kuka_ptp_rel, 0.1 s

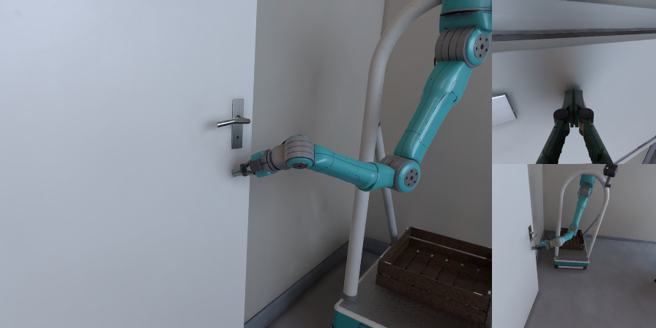R joints 25 23 87 -58 -78 -29, 842 -458 860, 0 -91 -42, -1 42 -91, 0. Camera 1647 216 1148, -76 -61 -24, -63 78 4

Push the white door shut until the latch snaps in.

PTP_REL {A1 1.28, A2 0.58, A3 -0.90, A4 0.52, A5 1.19, A6 -0.40}
